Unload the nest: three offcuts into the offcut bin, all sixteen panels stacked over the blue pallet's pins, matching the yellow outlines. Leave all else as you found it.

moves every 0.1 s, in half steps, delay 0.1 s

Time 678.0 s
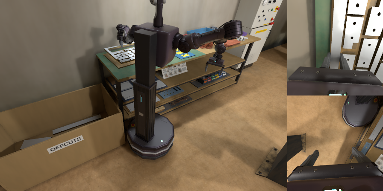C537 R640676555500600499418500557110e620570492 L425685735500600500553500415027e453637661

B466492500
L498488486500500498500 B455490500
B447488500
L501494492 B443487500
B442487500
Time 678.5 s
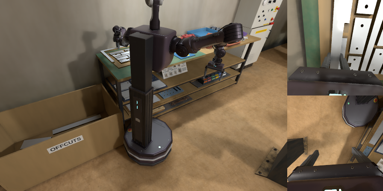C537 R630675530500600500418500557110e610569468 L415684711500600500553500415027e443637637

B445487500
B451488500
B460491500
B471494500
B485497500
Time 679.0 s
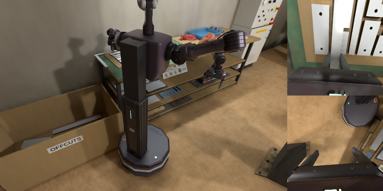C537 R620675506500600500418500557110e602570445 L406684687500600500553500415027e435637614

B495500500
B496502500
B489505500
B481508500
B474511500
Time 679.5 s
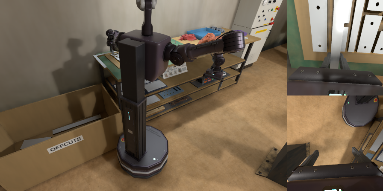C537 R617676504499600499418500557110e597570441 L402685685500600499553500415027e430637610

B469513500
B464516500
L504498499 B459518500
B454520500
B450521500
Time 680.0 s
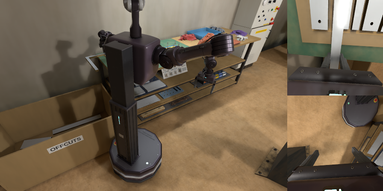C537 R597676492500600500418500557110e578570429 L382684672500600500553500415027e410637598

B446523500
B443525500
B440526500
B437527500
B435528500
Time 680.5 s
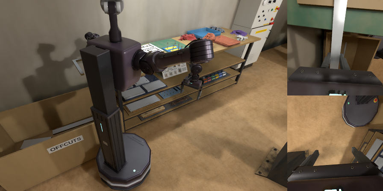C537 R567676473500600500418500557110e548570411 L352684654500600500553500415027e381637580

B435528500
B434528500
B434529500
B435529500
B436528500
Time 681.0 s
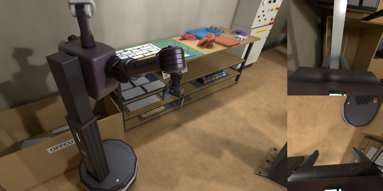C537 R534675452500600500418500557110e515570390 L319684633500600500553500415027e347637559

B438526501
B440525501
B444524500
B447523499
B451522500
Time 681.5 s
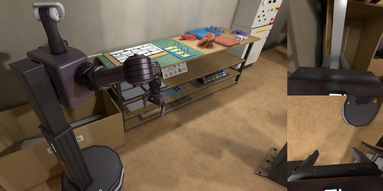C537 R504675434500600500418500557110e485570371 L289684614500600500553500415027e318637541

B455520500
B460517500
B466514500
B472512500
B477510500
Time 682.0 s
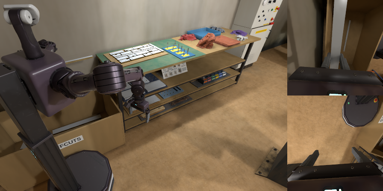C537 R484675422500600500418500557110e466570360 L270684602500600500553500415027e298637529

B483508500
R500500498 B490505500
B496502500
hold
hold
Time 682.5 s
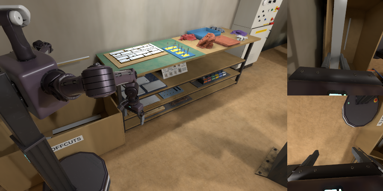C537 R480676419500600500418500557110e461570357 L265684599500600500553500415027e294637526

hold
hold
hold
hold
hold
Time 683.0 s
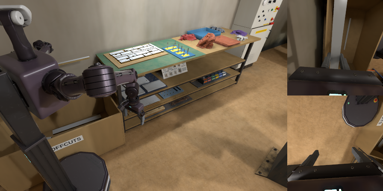C537 R480675419500600500418500557110e461570357 L265684599500600500553500415027e293637526

hold
L497510494
L489528489e509520493
L482556484
L475580479
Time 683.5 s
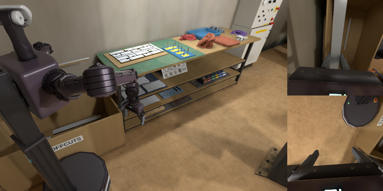C537 R480676419500600500418500557110e461570357 L262691598500600500553500415027e295641525

L475592475500502500500
L476594471
L476594469
L476594465498502502500
L481594461
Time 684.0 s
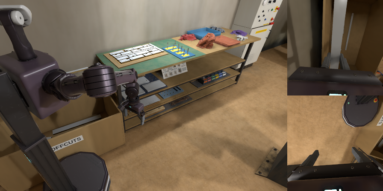C537 R480676419500600500418500557110e461570357 L255718591500600500552500415027e299648521

L481594457
L486592454
L488590452498502500500
L493590449
L493588447
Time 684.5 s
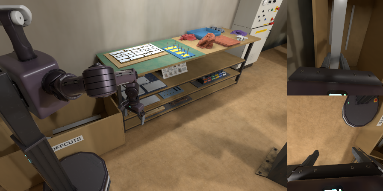C537 R480676419500600500418500557110e461570357 L251745579500600500551500414027e298654516

L495586443
L500582441500502500500
L501576444
L503568448
L501546462e482506486
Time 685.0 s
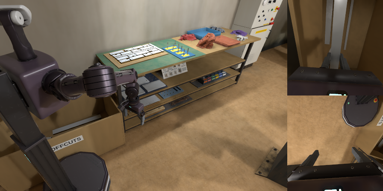C537 R480676419500600500418500557110e461570357 L251768565500600500550500413027e294659509

L501526476e488506486
L502510488
hold
hold
hold
hold
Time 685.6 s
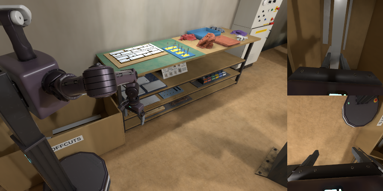C537 R480676419500600500418500557110e461570357 L251773562500600500550500413027e292659507

hold
L500494500
hold
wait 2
R501502496 L500498498e498500502
R501508496e502510500 L500504498e502510500
